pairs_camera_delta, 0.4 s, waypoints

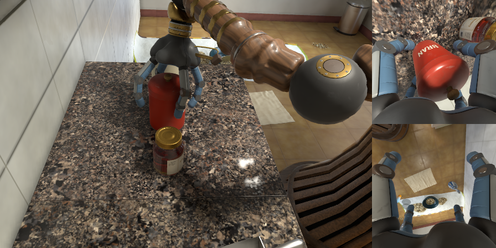R 308 -617 1144, -15 72 67, -57 -62 54, 195, tips 0 -110 179, 109 0 179, 0 109 179, -109 0 179. L -51 -63 786, -19 90 38, 42 43 -80, 130, tips 0 75 178, 75 0 179, 0 -75 179, -75 0 179. Camera 554, 6 -74 -67

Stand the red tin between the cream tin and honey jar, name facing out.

R: position x=+0 y=+0 z=+0 rotation rx=+0.0 ry=-0.1 rz=+0.1 | L: position x=+13 y=-54 z=-59 rotation rx=+1.5 ry=-0.7 rz=+1.6 grip=+5 thumb thumb_x=+0 thumb_y=+3 thumb_z=+0 index index_x=+3 index_y=+0 index_z=+0 middle middle_x=+0 middle_y=-3 middle_z=+0 ring ring_x=-3 ring_y=+0 ring_z=+0
